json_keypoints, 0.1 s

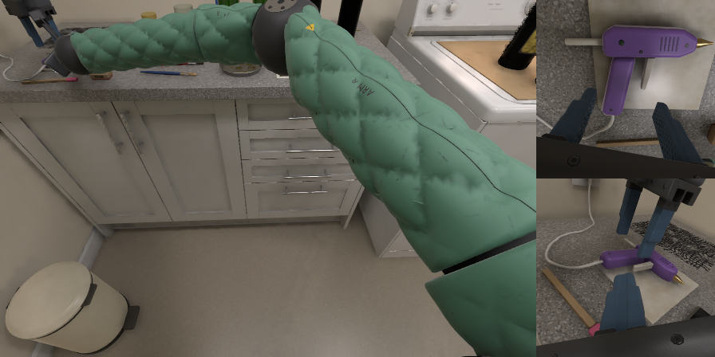R 902 554 220, 68 69 -24, 71 -55 44, 0. L 989 633 219, -7 2 -100, -22 -98 0, 62. Camera 144 4 503, 67 -4 -74, -5 -100 1
{"right": {"points": [820.3, 471.7, 248.6, 895.1, 560.0, 215.2, 909.3, 549.0, 224.0]}, "left": {"points": [996.9, 630.7, 339.0, 979.8, 593.0, 219.2, 997.8, 672.8, 219.4]}}

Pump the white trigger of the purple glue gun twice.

{"right": {"points": [820.5, 471.8, 248.0, 895.2, 560.0, 214.5, 909.5, 549.0, 223.3]}, "left": {"points": [997.0, 630.4, 321.9, 979.8, 592.7, 202.1, 997.9, 672.4, 202.3]}}
